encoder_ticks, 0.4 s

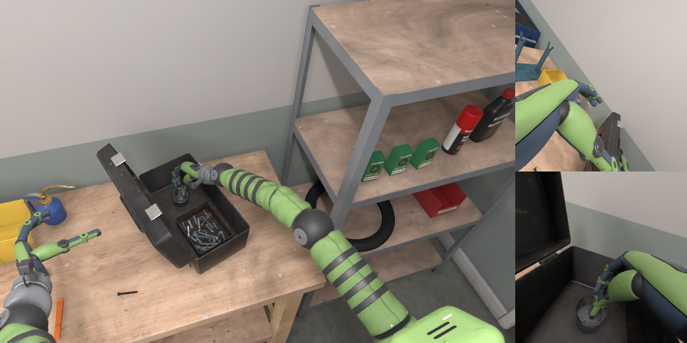R joints -18 79 -6 41 17 15 -14, 902 115 957, 14 36 -92, 94 24 24, 28, tips 16 18 147, 23 59 144, 6 63 145. L joints 26 -10 -1 121 93 25 -38, 588 407 1336, 68 -68 -29, -68 -73 12, 118, tips 15 27 141, 23 -110 144, 6 -110 144. Torso joints 541. Camera 21 234 2094, 58 -28 -76, -36 -93 6
1843,2946,1978,2517,2238,2219,1892,28,16,18,147,23,59,144,6,63,145,2346,1938,2036,3429,3102,2338,1615,118,15,27,141,23,-110,144,6,-110,144,541

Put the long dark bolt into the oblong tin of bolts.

1830,2778,1988,2719,2232,2187,1885,21,15,23,147,23,59,143,6,59,143,2346,1939,2036,3428,3102,2338,1615,118,15,27,141,23,-110,144,6,-110,144,541
